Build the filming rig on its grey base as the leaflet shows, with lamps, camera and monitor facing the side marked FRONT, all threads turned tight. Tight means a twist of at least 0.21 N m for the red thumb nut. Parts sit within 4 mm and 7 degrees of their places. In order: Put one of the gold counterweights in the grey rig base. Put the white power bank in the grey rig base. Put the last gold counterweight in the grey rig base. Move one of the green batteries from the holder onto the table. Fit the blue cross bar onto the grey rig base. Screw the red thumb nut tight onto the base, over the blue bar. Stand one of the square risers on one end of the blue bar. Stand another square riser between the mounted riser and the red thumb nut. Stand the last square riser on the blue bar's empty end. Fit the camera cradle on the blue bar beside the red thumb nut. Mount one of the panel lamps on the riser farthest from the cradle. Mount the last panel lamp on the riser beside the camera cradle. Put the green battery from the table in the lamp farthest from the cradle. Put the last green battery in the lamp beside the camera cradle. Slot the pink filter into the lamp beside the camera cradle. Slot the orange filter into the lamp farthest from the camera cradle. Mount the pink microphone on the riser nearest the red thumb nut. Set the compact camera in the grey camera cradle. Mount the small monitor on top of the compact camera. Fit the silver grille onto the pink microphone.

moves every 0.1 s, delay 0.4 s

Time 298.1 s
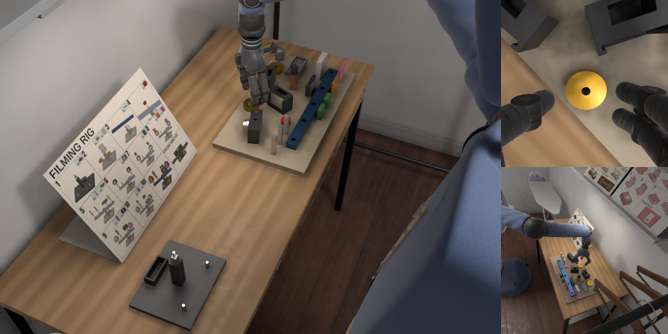C547 R502767580500600500539500408061t500457676i515541678m485541678e600638555

R500511499500494500500
R500514499500494500500
R501512498
R501507498501499500500
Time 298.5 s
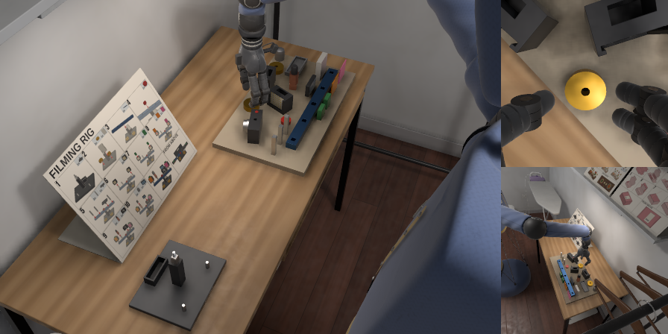C547 R502768580500600500541500409061t500457676i515541678m485541678e600639555

R500503498
hold
hold
hold
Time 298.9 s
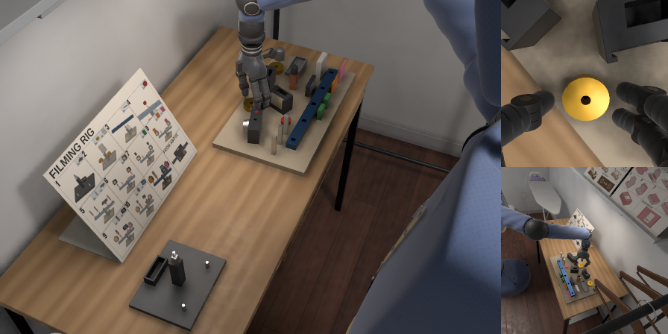C547 R502774580500600500547500412061t500457676i515541678m485541678e599641555

hold
R501499499
R500500499
R500501499
R500501498
R500501498
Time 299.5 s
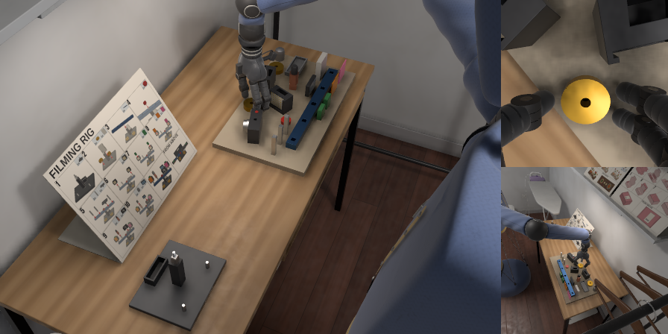C547 R502775580500600500547500412061t500457676i515541678m485541678e598642555

R500498499
R501498499
hold
hold
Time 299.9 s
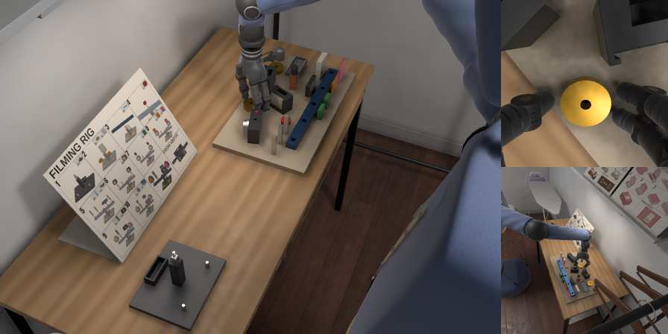C547 R502776580500600500547500412061t500457676i515541678m485541678e598642555

R500498498
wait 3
Rt500501500i500499500m500499500
Rt500510500i500490500m500490500
Rt500512500i500488500m500488500
Rt500507500i500493500m500493500
Rt500505499i500496499m500496499
Rt500511497i500493498m500493498
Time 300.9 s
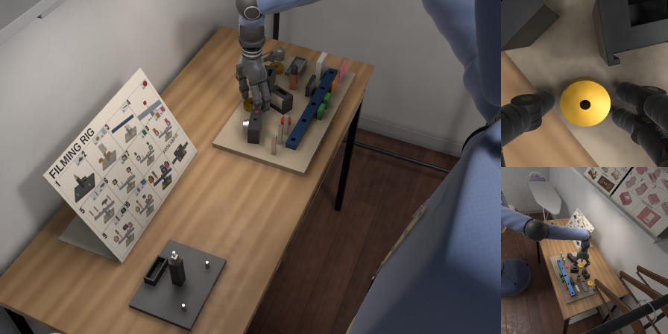C547 R502776580500600500547500412057t500460676i515539678m485539678e598642555

Rt500518494i500487496m500487496
Ri500487497m500488497
Rt500519495i500485497m500486497
Rt500518495
hold
Ri500485496
R500492499
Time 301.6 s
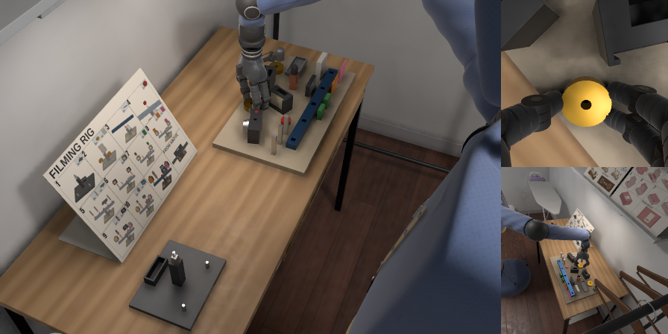C547 R502776580500600500547500412040t500468676i515532678m485531677e598642555

R500485498
R499471494
R498457488500499500500
R495453478
R493459465500498500500e500481497
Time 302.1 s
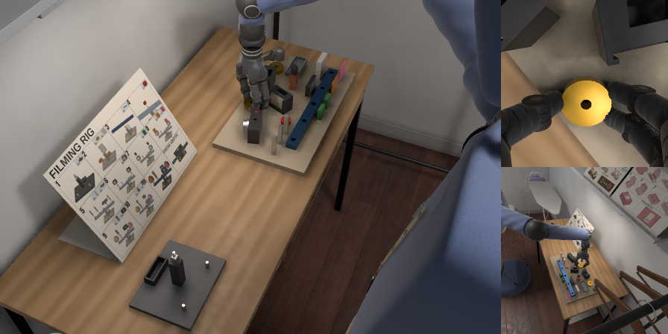C547 R502773580500600500547500412040t500468676i515532678m485530678e599641555

R490471455500497499500e494484496
R489481449499496499500e489489496
R488488446499496499500
R488491446500495500500
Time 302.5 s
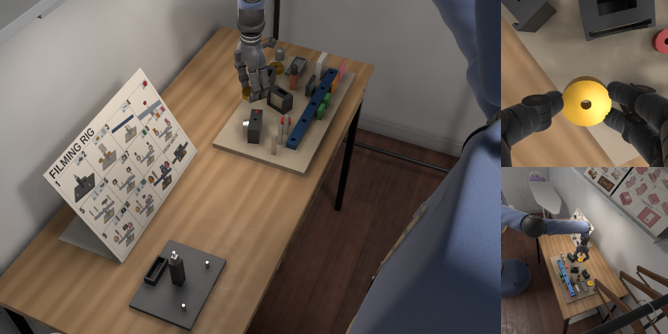C547 R500756570499600500549501413040t500468676i515532678m485530678e602632554

R488493445499495500500
R489492445499495500500e480497495
R489492445499495500500e478495494
R488492445499495500500e476495493
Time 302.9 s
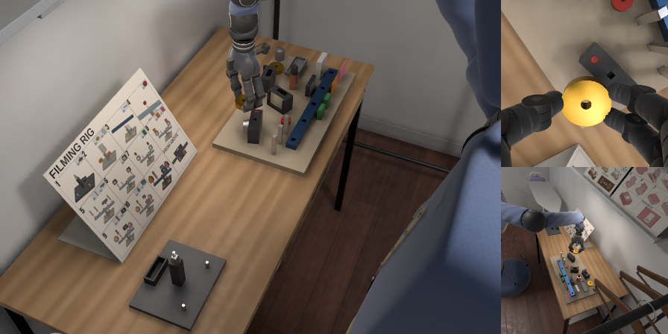C547 R494750545499600501556501417040t500468676i515532678m485530678e598628553

R488493445499494499500
R488494445500494500500
R489494446500495500500
R489493446499495500500e471497489
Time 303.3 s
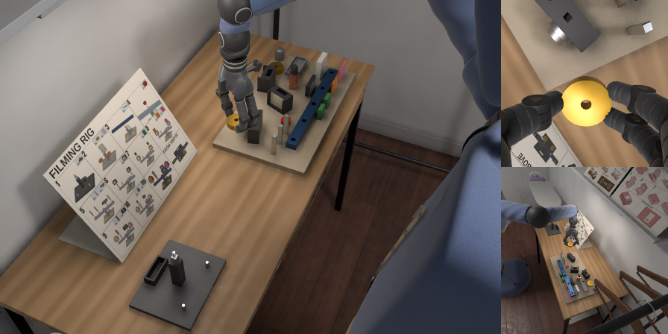C547 R490748524499600500561501421040t500468676i515532678m485530678e589625550

R489492446499495500500e469496487
R488492445499495500500e468497486
R488493445499495500500e467498485
R489493446500494500500e466498483
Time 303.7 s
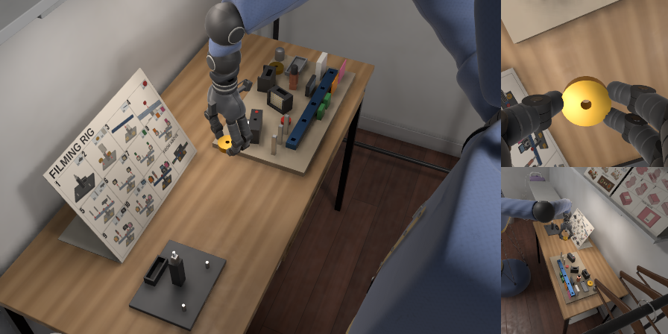C547 R484746500500600501567501426040t500468676i515532678m485530678e575623545

R489492446500494500500e465498481
R489493446499495500500e465492477
R488493446499495500500e464478470
R488493446500495500500e463482468
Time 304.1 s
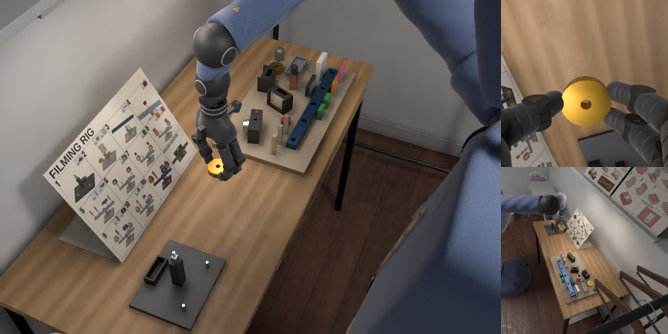C547 R479744477500600501573501432040t500468676i515532678m485530678e560621538

R489492445500495500500e465493471
R489493446499494500500e467496471
R488493447499494500500
R489494446499495500500
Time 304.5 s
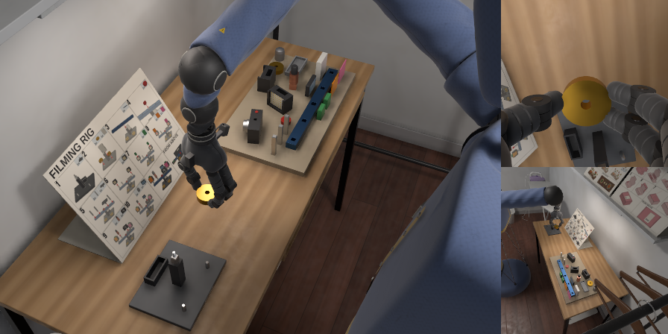C547 R474741453500600501578501438040t500468676i515532678m485530678e543614524

R489497445500496500500
R488501446500496500500e466504464
R489512450499496500500e468512466
R491526458499497500500e471521472
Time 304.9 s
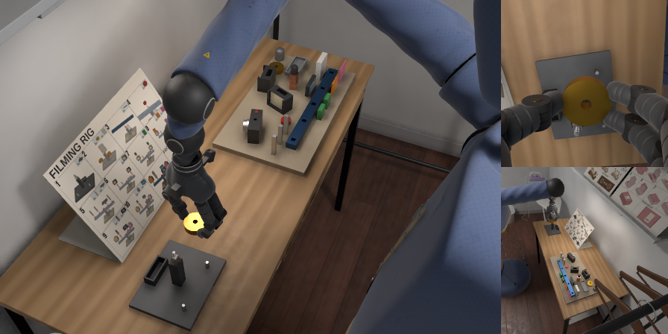C547 R468739426500600500584500445040t500468676i515532678m485530678e527612510

R494538471500498501500
R497544484500499501500
R500537493
R501525498
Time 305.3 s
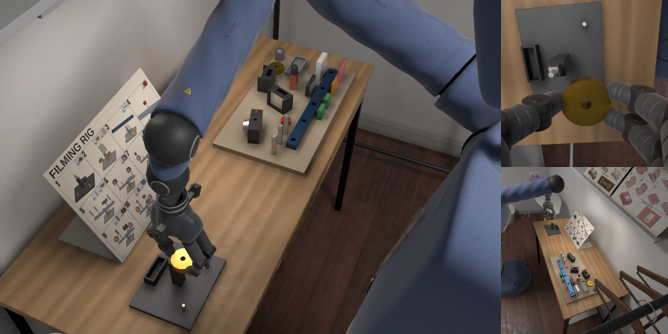C547 R463748406501600500586499450040t500468676i515532678m485530678e512617495

R501512500
hold
hold
hold
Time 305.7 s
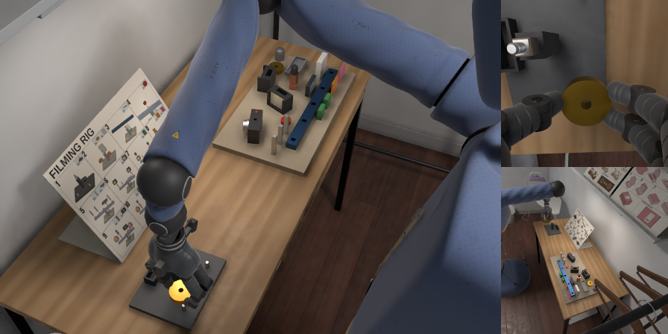C547 R463763404500600500587500450040t500468676i515532678m485530678e506629491

hold
hold
R500499499
R500499500
hold
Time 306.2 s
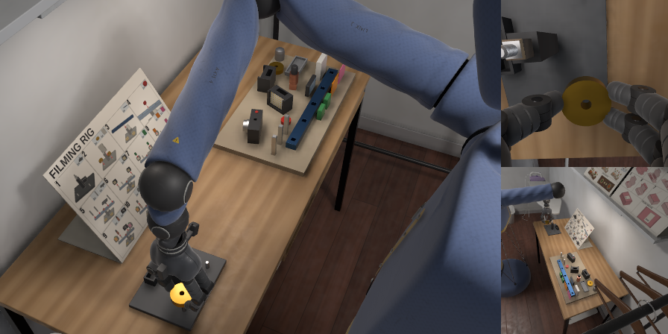C547 R463763404500600500587500450040t500468676i515532678m485530678e506630491

hold
R500502498
R500505497
R500511497
R500514498500499500500e497510499
R500512499e498507499
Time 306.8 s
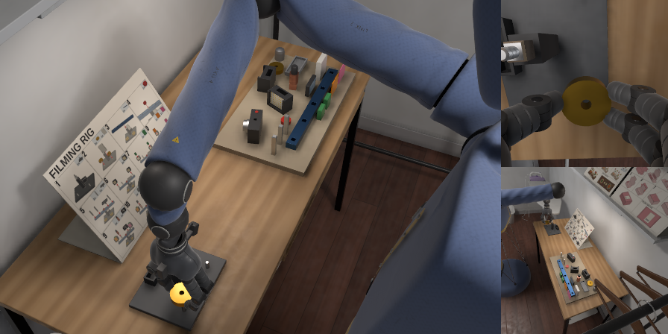C547 R463763404500600500587500450040t500468676i515532678m485530678e506630491

R500507499
R501503499
hold
hold
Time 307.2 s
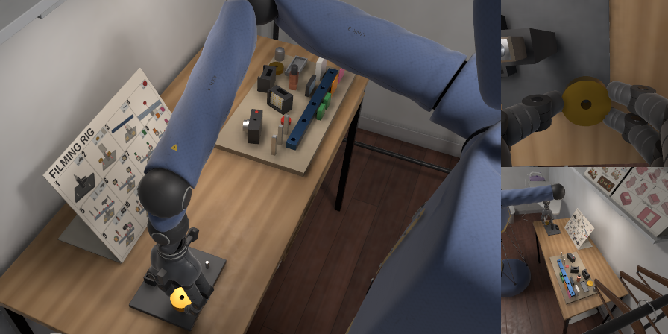C547 R462769404500600500587500451040t500468676i515532678m485530678e504634490

hold
hold
R500499499
R501500499
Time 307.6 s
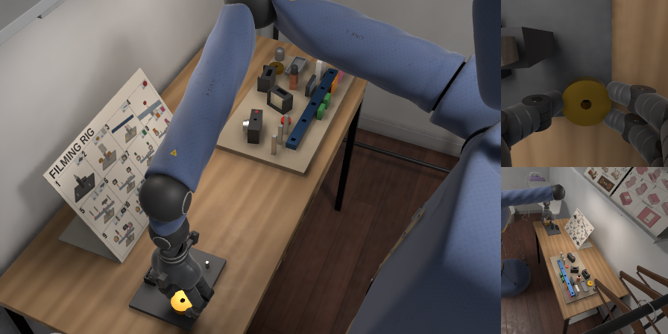C547 R463771404500600500587500451040t500468676i515532678m485530678e504635490

R501502498
R500504499
R500504499500500499500
R500504499
R500504499
R501504499
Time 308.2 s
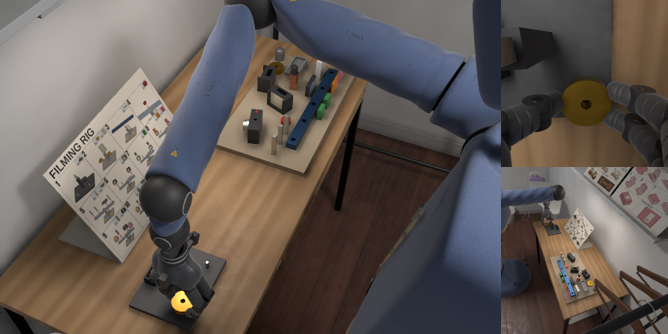C547 R463772403500600500587500451040t500468676i515532678m485530678e504636490

R501503499
R500503499
R500504499
R501504499
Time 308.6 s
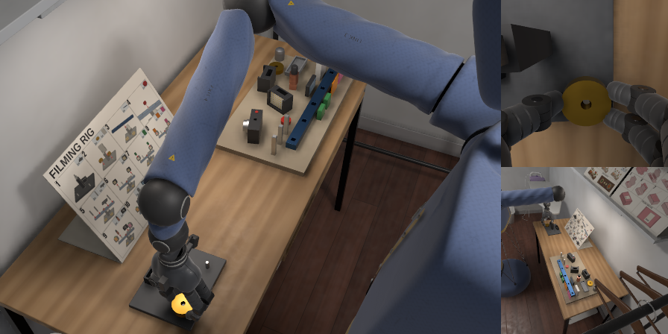C547 R463775404501600500587499451040t500468676i515532678m485530678e504638489

R501504499
R500502499
R500498499
hold
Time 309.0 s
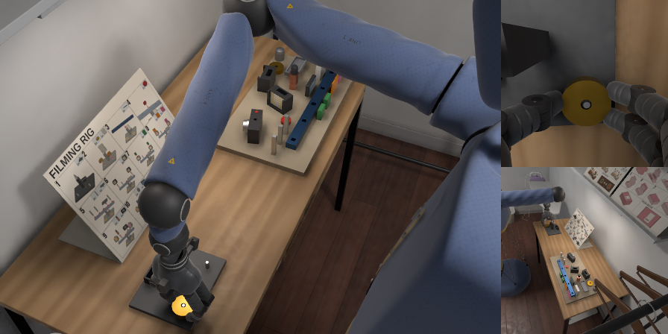C547 R463777404501600500587499451040t500468676i515532678m485530678e503640489

hold
hold
hold
hold
R501499499t500514496i500487496m500489497
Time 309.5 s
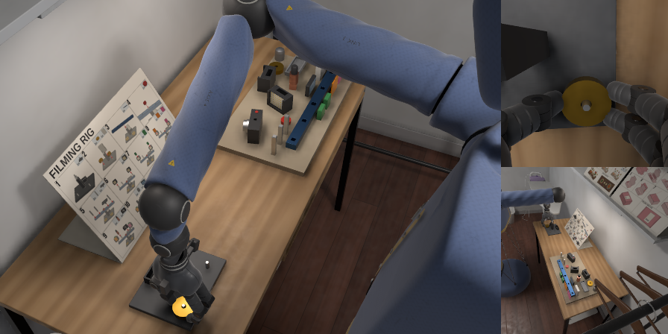C547 R463777404501600500587499451040t500468676i515531678m485530678e503640489

Rt500505499i500495499m500496499
R500499499t500499500i500501500m500501500
Rt500498500i500502500m500502500
Rt500497500i500503500m500503500
Rt500496500i500504500m500504500
Rt500494500i500506500m500507500
Ri500504500
Rt500496500
Ri500501500m500501500
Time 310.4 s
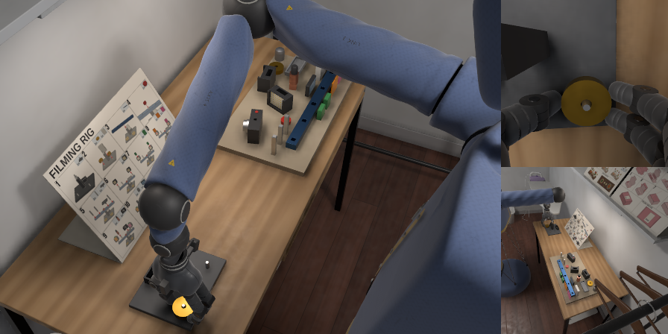C547 R463777404501600500587499451049t500464676i515536678m485535678e503640489

hold
hold
R501492498t500493500i500507500m500507500
R501482498
R500468499500501500500
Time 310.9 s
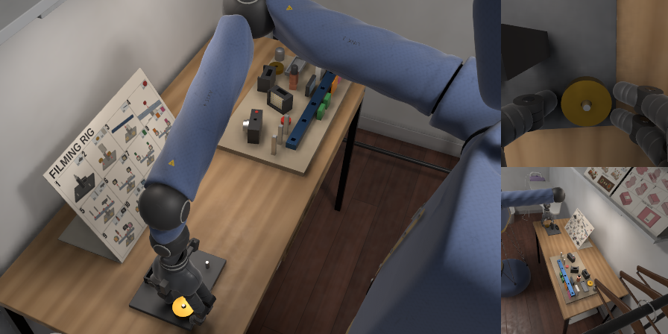C547 R463777404501600500587499451057t500459676i515539678m485539678e503640489

R501457500
R501450503500502500500e512466507
R504449507500503500500e516465510
R508453517500505500500e522469518
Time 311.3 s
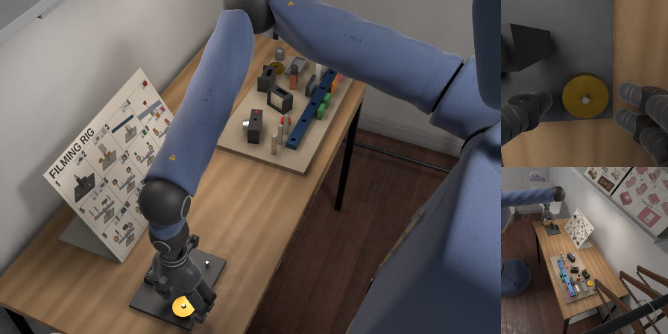C547 R463767404500600500587499450070t500453676i515545678m485546678e505635490

R514460528500506499500
R518473539500507499500
R520486545500508499500
R522496547500509499500
